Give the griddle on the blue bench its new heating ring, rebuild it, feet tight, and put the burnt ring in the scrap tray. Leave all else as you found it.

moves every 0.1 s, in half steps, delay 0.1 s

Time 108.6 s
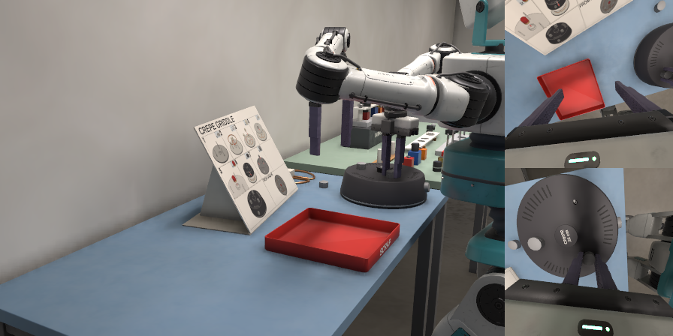C515 R601608633500600500574500433029e650526688 L549577583500600500566500575128e533526512

R500500500500382500500
R500500500500380500500
R500500500500380500500
R500500500500380500500e500502500
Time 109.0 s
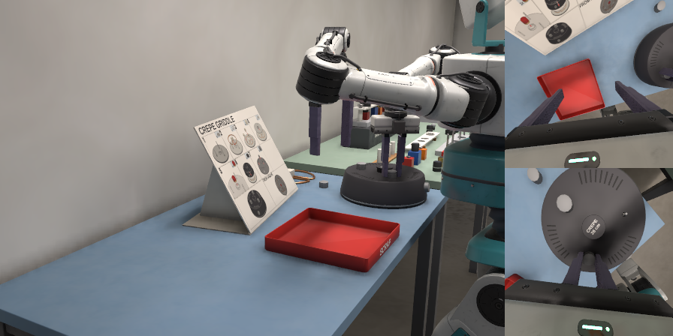C515 R601607633500600500599500516029e650528689 L549577583500600500566500575128e533526512

R500500500500380500500
R500500500500380500500
R500500500500380500500
R500500500500380500500
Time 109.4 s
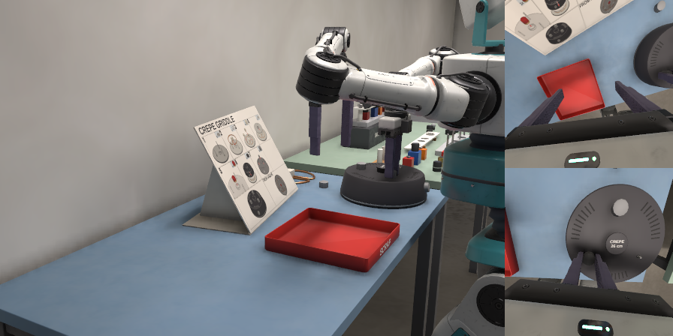C515 R601607633500600500549500587029e651529689 L549577583500600500566500575128e533526512

R500500500500382500500e500502500
R500500500500390500510
R500500500500430500500
R500500500500474500500
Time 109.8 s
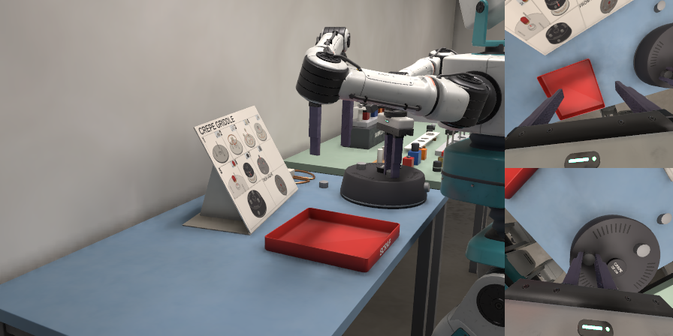C515 R601607633500600500465500594029e651531689 L549577583500600500566500575128e533526512

hold
hold
hold
hold
hold
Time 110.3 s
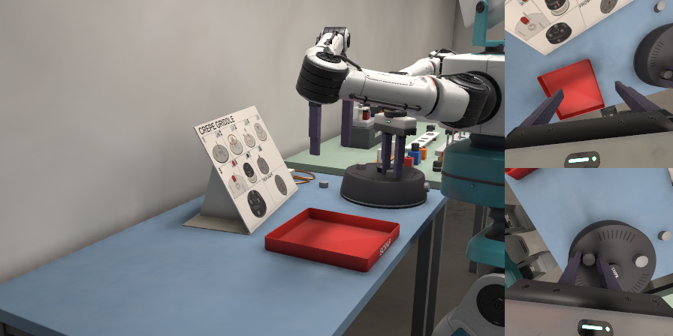C515 R601607633500600500455500589039e651531689 L549577583500600500566500575128e533526512

R500500500500550500500
R500500500500600500500
R500500500500618500500e496488495
R500500500500618500500
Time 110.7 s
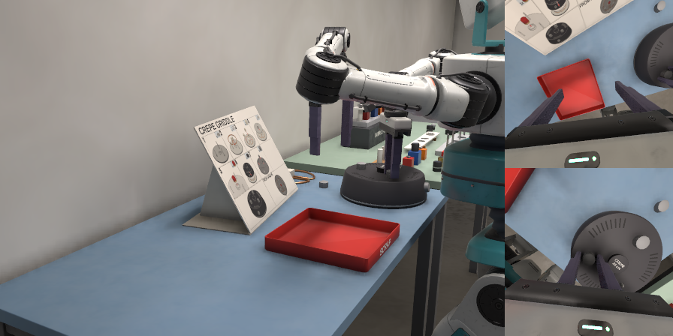C515 R601607633500600500500500600039e651531689 L549577583500600500566500575128e533526512

R500500500500620500500
R500500500500620500500
R500500500500620500500
R500500500500620500500e499490498
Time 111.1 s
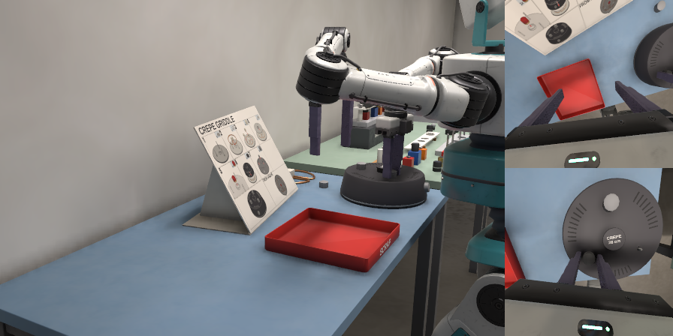C515 R601607633500600500578500562039e650529689 L549577583500600500566500575128e533526512

R500500500500620500500
R500500500500618500500
R499500498500618500500
R500500500500620500500e502486499
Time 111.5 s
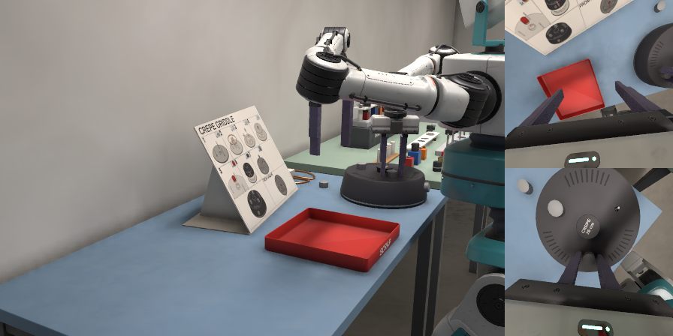C515 R601608633500600500597500477039e650528688 L549577583500600500566500575128e533526512

R500498500500620500500
R500498500501620502500
R500500500501620502500
R500500500500618500500
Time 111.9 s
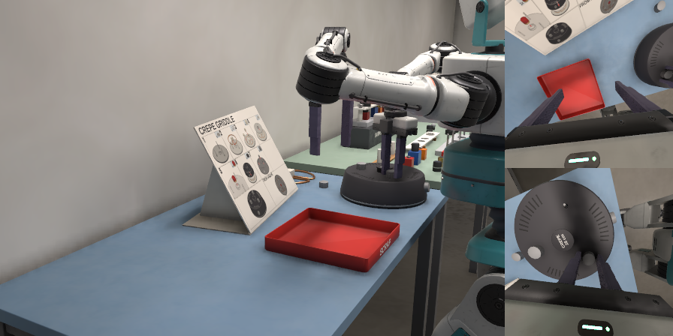C515 R601607633500600500543500409039e650525688 L549577583500600500566500575128e533526512

R500500500500618500500e499488496
R500500500500620500500
R500500500500620500500
R500500500500620500500
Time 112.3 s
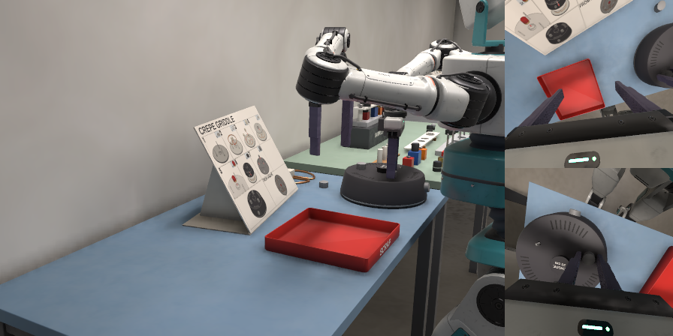C515 R601607633500600500456500410039e650523688 L549577583500600500566500576128e533526512

R499500498500618500500e499484496
R499500498500610500461
R500500500500568500500
R501500502500524500500
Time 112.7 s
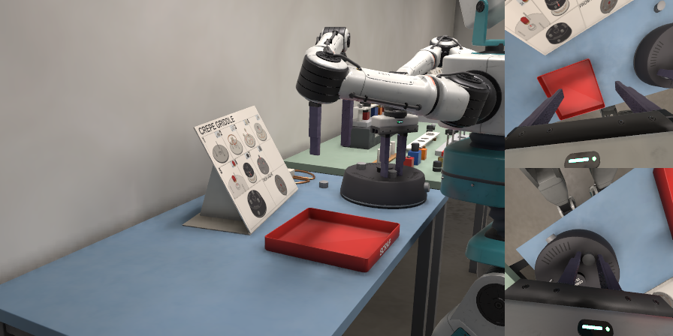C515 R601607633500600500404500471038e650521687 L549577583500600500566500575128e533526512

hold
R500500500500490500500
R500500500500448500500
R500500500500406500500
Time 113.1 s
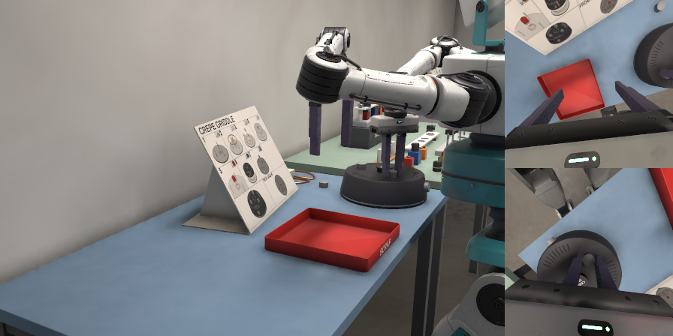C515 R601607633500600500405500468029e650521687 L549577583500600500566500575128e533526512

R498500501500386500500
R498500501500380500500e501506502
R498500501500380500500
R498500501500380500500
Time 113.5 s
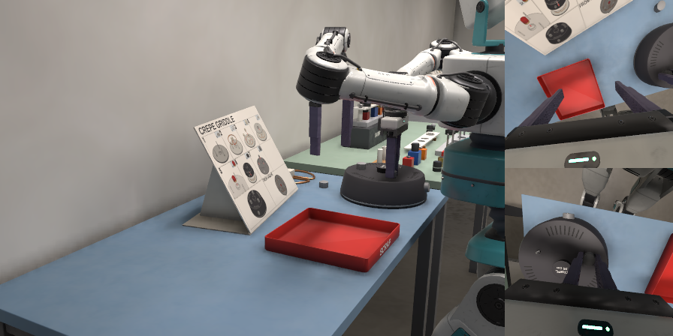C515 R602607633500600500462500408029e650523687 L549577583500600500566500575128e533526512

R498500501500380500500
R498500501500380500500e501504502
R497500499498382501500
R497500499498382501500
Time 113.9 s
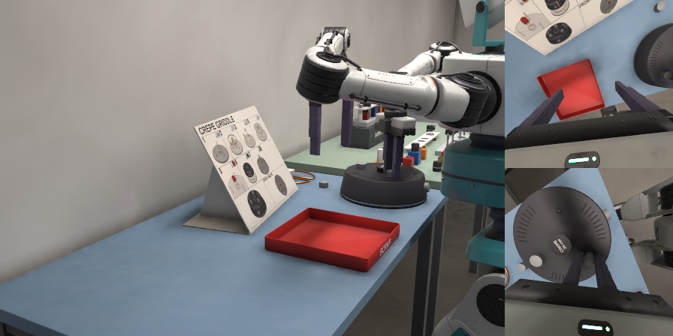C515 R602607633500600500548500412029e650525688 L549577583500600500566500575128e533526512

R499500498498380501500
R499500498500380500500
R499500498500380500500e497504499
R499500498498380501500
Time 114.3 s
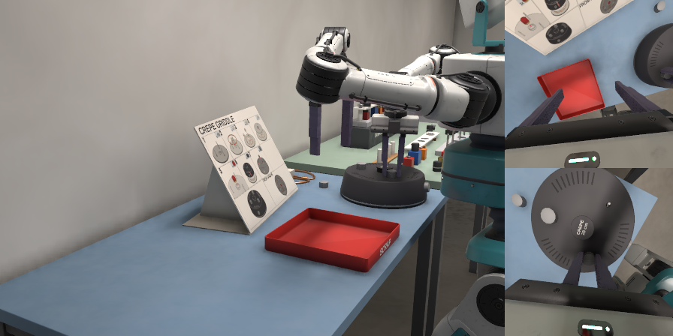C515 R601607633500600501599500483029e650527688 L549577583500600500566500575128e533526512

R499500498500380500500
R499500498499380498500
R501500497499380498500
R501500497500380500500e500502500
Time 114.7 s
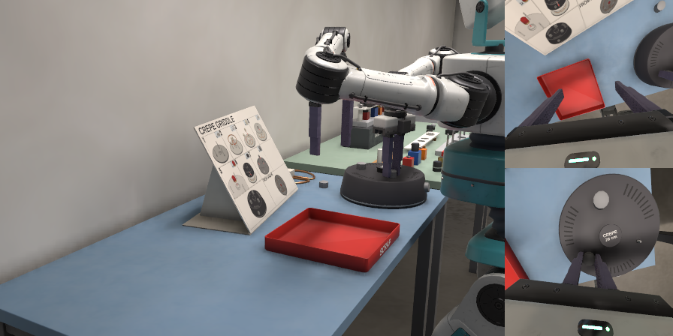C515 R601607633500600500575500567029e650529689 L549577583500600500566500575128e533526512

R500498500500380500500
R502498499499380498500
R500498500500382500500
R500498500500390500500e500500500
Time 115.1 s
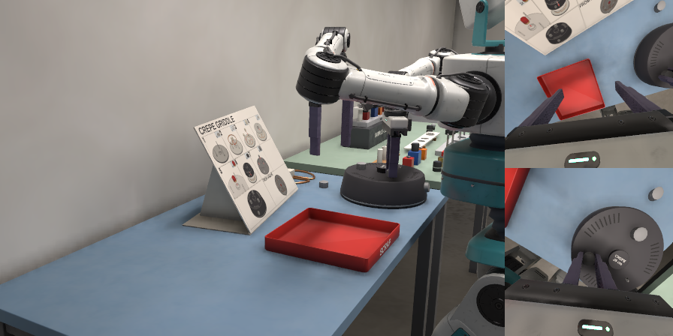C515 R601607633500600500494500600029e650530689 L549577583500600500566500576128e533526512

R500498500500430500500
hold
R500500500500496500500
hold
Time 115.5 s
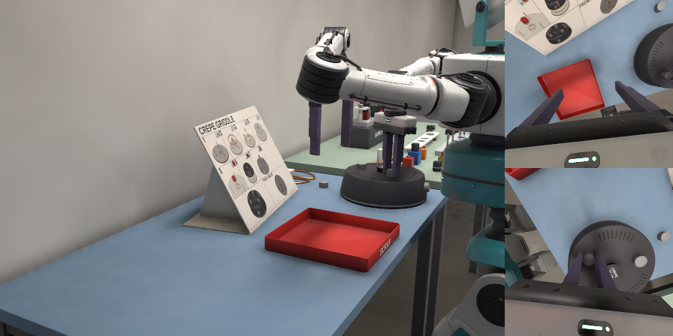C515 R601607633500600500454500589029e651530689 L549577583500600500566500575128e533526512

hold
R500482500500506500500 L485492474
R496464499500518500500 L468488443
R472454493502556499500 L458496421
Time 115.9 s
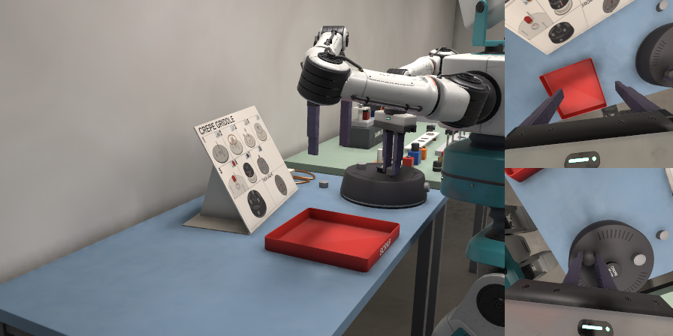C515 R601604633500600500457500590029e651530689 L547576580500600500566500575128e534526509

R444458485502594499500 L457514417
R423474478500614500500e443472458 L464540436
R413492475500618500500 L479554463
R409500476501616502500 L490538484
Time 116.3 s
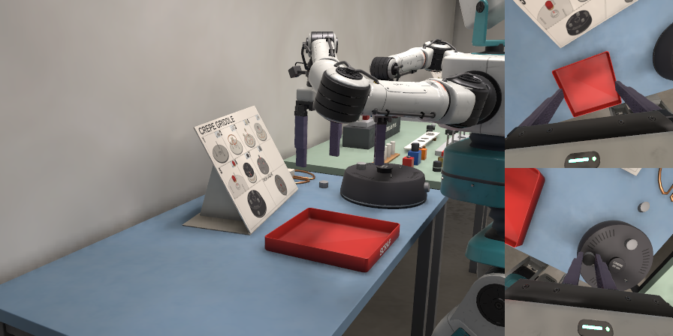C515 R588597629501600500525499597029e643524683 L539581564500600500566499575128e540532493

R409502476501616502500 L496514495
R411506475499618504500
R416516476501618504500
R437546483501618502500e459516453
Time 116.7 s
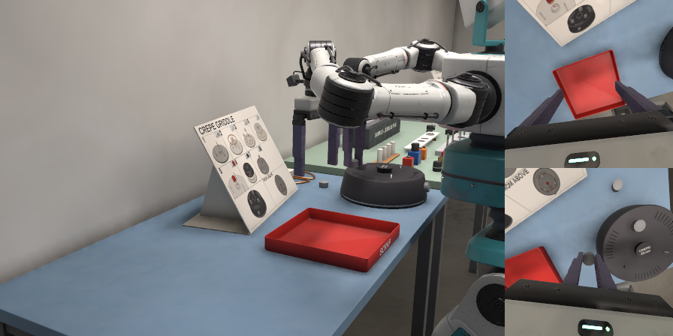C515 R569598624501600500591499542029e629523671 L538585563500600500566500575128e541534490

R461574490501616502500e473524469
R482582498501608504500
R496580499501600502500
R501576502499594503500
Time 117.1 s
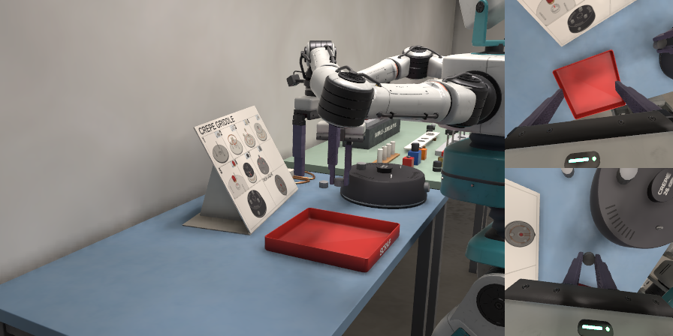C515 R562612622501600500592500460029e622528663 L538585563500600500566500575128e541534490

R501572502501586502500
R500554500501554502500
R499534498500520500517
R500518500
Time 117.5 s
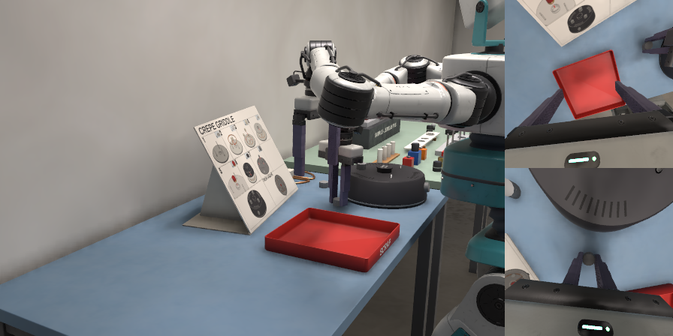C515 R562626622500600500561500421029e621534662 L538585563500600500566500575128e541534490

R500508500
R500504500
hold
hold
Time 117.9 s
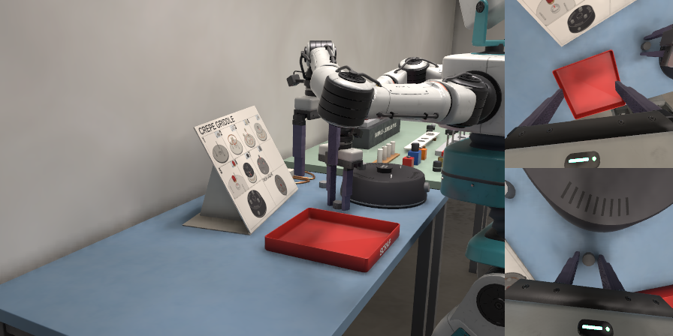C515 R562628622501600500561500421046e620536661 L538585563500600500566500575128e541534490

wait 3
R500474500500502500500
R500448500500510500500
R500434500501540502500
R500432500500570500500
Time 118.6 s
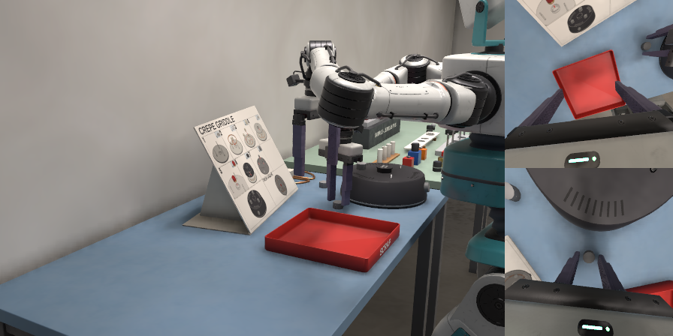C515 R562622622500600500558500419046e621533662 L538585563500600500566500575128e541534490

R500430500500584500500
R501428504500588500500
R508424512500598500500e518440502
R517424526499610498500e529436509
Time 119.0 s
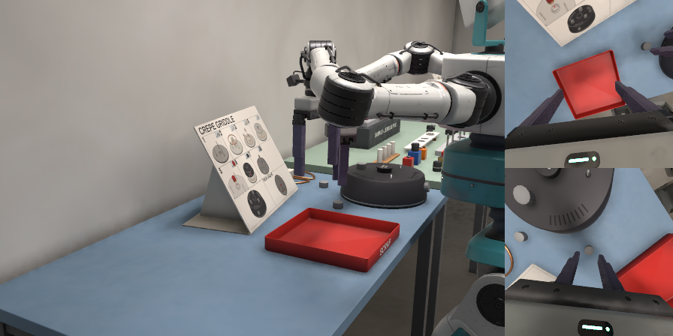C515 R562607622499600500504500400046e623523663 L538585563500600500566500575128e541534490

R529448549499614498500
R540474569500616500500
R548492579500616500500
R551498580499616498500
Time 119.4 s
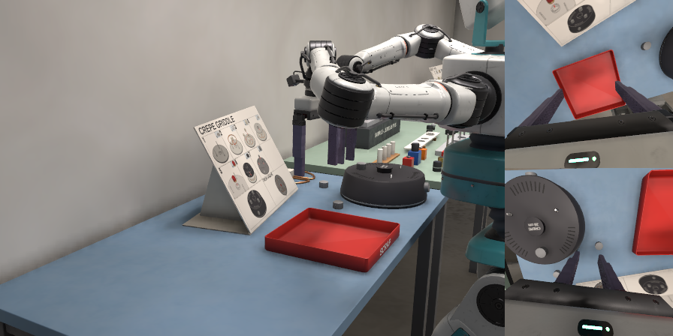C515 R568596632499600500428500431046e632511668 L538585563500600500566500575128e541534490

R548502579499616498500
R548504579500616500500e556470529
R547508577500614500500
R544512572499606498500
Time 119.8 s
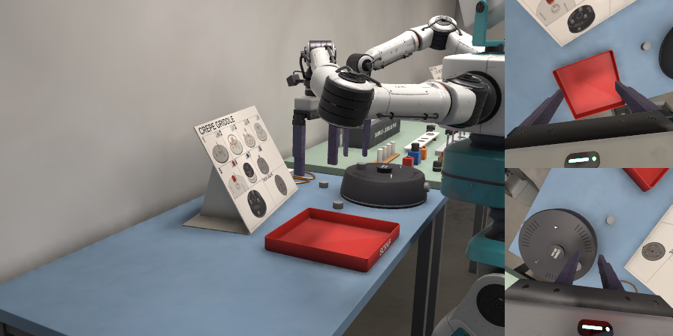C515 R578596649499600500401499511046e645505677 L538585563500600500566500575128e541534490

R527520543499566498500
R510524516
R503518501501502497500
R499506498
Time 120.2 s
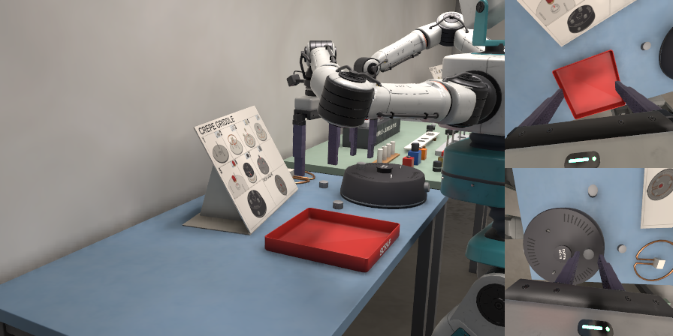C515 R584600659499600500419500558046e651504680 L538585563500600500566500576128e541534490

hold
hold
hold
R500518500500514500500
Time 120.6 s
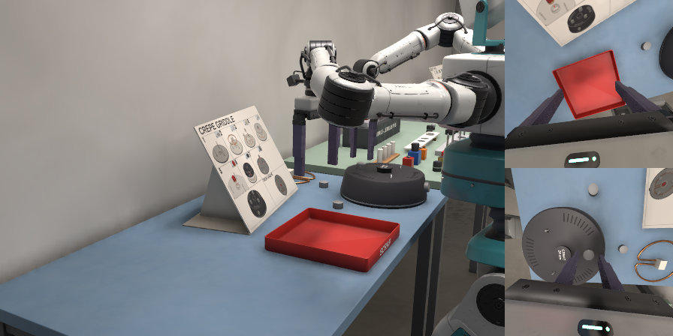C515 R584600659500600500419500558046e650504680 L538585563500600500566500575128e541534490

R499536498500526500500
R499536498500518500500
R500524500501506502460
R500514500501500502460
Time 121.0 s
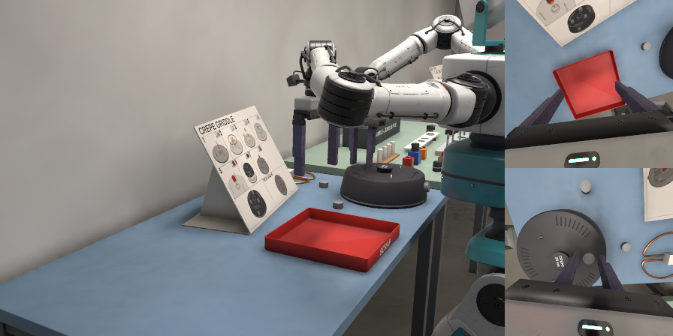C515 R584606659500600500427500568046e649506680 L538585563500600500566500575128e541534490

R500508500500500500460
hold
R500500500500500500467
hold
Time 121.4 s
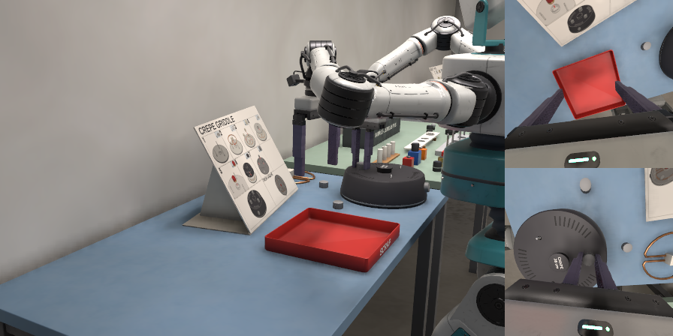C515 R584608659500600500427500568029e648507680 L538585563500600500566500575128e541534490

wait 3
R500500500500450500500
R500500500500400500500
R500500500500382500500
R500500500500380500500
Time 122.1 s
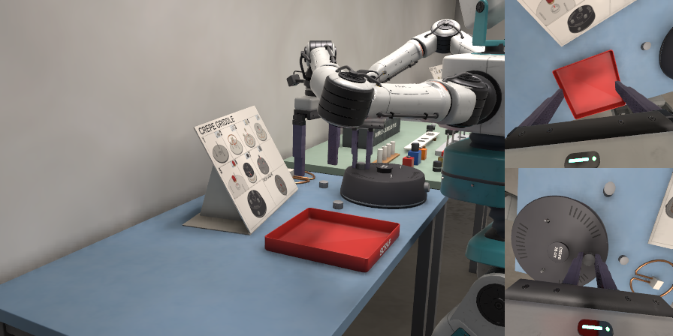C515 R584608659500600500404500527029e649509682 L538585563500600500566500575128e541534490

R500500500500380500500e503518509
R498500501500380500500
R498500501500380500500
R498500501500382500500
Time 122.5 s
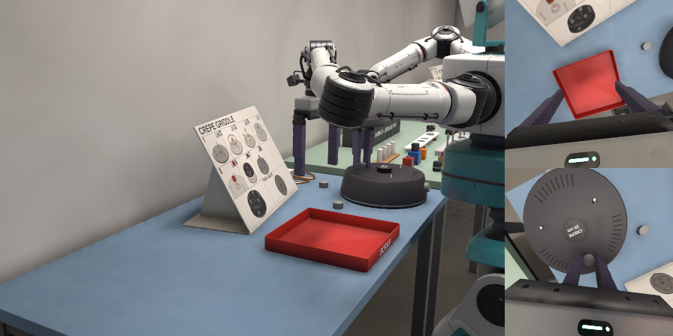C515 R585608659500600500419500441029e650513684 L538585563500600500566500575128e541534490

R498500501500382500500
R498500501500380500500e502512506
R497500499500380500500
R497500499500380500500
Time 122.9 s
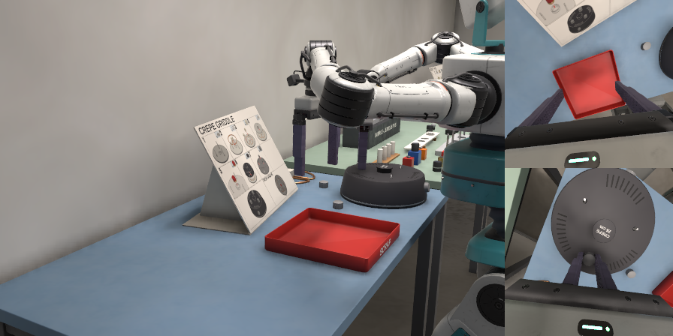C515 R585608659500600500495500400029e651518686 L538585563500600500566500575128e541534490

R497500499500380500500
R497500499500380500500
R497500499500380500500e499512503 L500500500
R497500497500380500500
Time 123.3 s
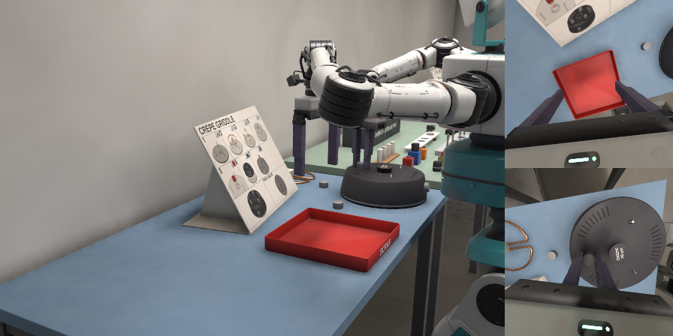C515 R585608659500600500575500434029e651522688 L538585563500600500566500575128e541534490

R497500497500380500500
R499500496500380500500
R499500496500380500500e501508502
R499500496500380500500
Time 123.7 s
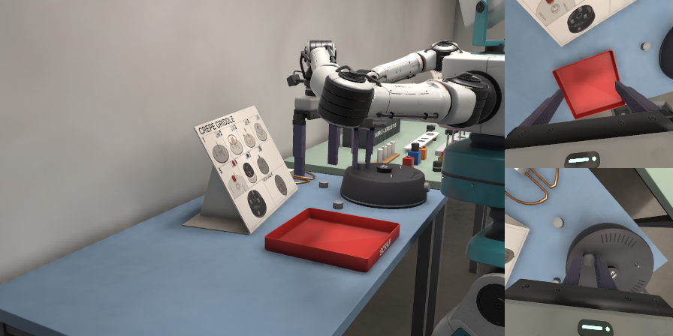C515 R584608659500600500598500518029e652524689 L538585563500600500566500576128e541534490

R499500496500380500500
R499500498500380500500
R501500497500380500500e501506502
R501500497499390498510
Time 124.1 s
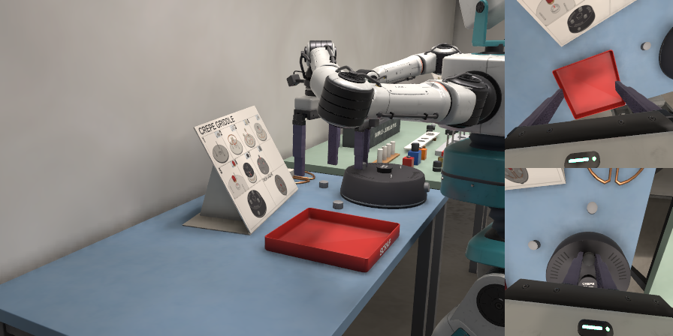C515 R584608659500600500547500588029e652527689 L538585563500600500566500575128e541534490

R501500497499430498500
hold
R501500497500496500500
hold
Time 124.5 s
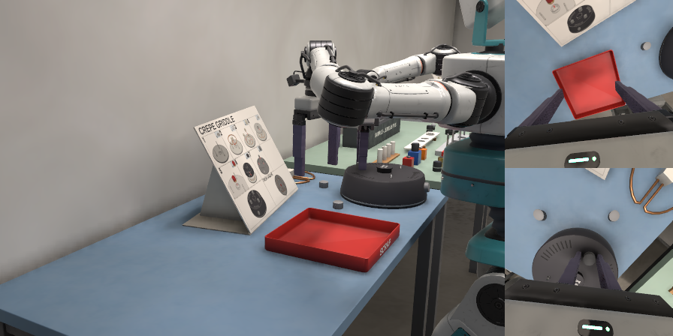C515 R584608659500600500507500600039e652528689 L538585563500600500566500575128e541534490

hold
R499500503500550500500
R499500503500600500500
R500500500500618500500e501484497
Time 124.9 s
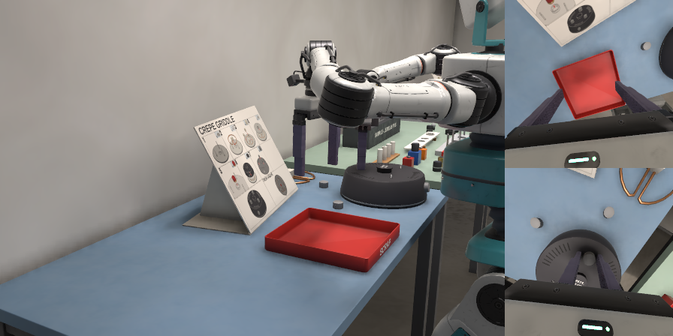C515 R584608659500600500531500595039e652528689 L538585563500600500566500575128e541534490

R499500498500620500500
R502500499500620500500
R500500500500620500500
R500500500500620500500
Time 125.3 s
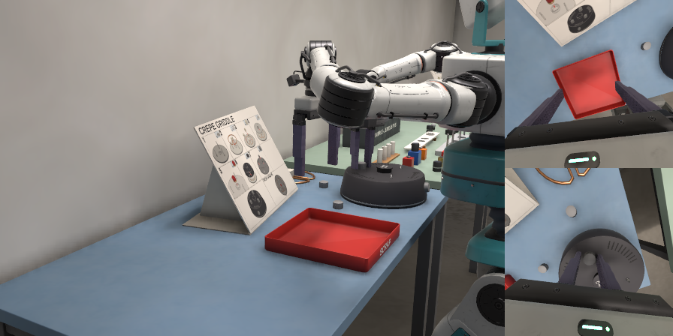C515 R584608659500600500594500535039e651525689 L538585563500600500566500576128e541534490

R500500500500620500500e501486497
R500500500500620500500
R500500500500618500500
R500500500501618502500e501482496
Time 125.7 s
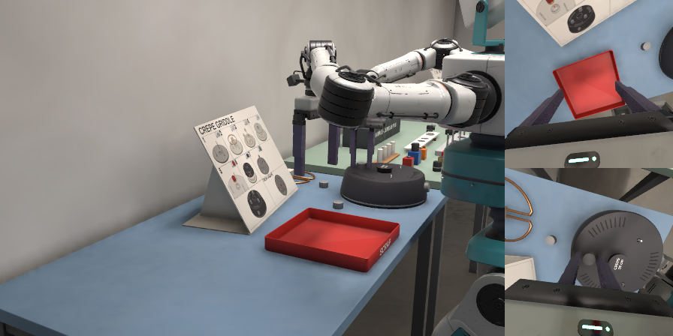C515 R584608659500600500585500448039e651523688 L538585563500600500566500575128e541534490

R500500500501620502500
R500498500500620500500
R500500500500620500500
R500500500500618500500e497480492
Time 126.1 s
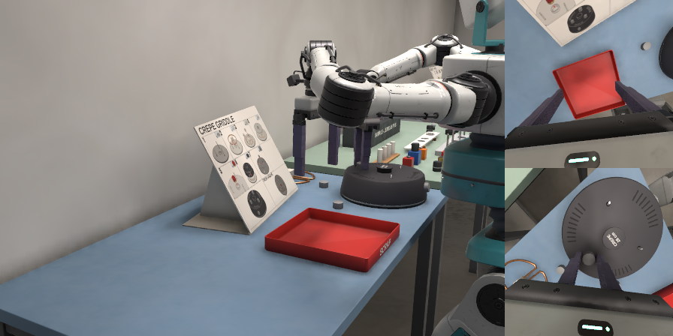C515 R584608659500600500513500401039e651520687 L538585563500600500566500575128e541534490

R500500500500618500500
R500500500500620500500
R500500500500620500500
R500500500500620500500e496478489
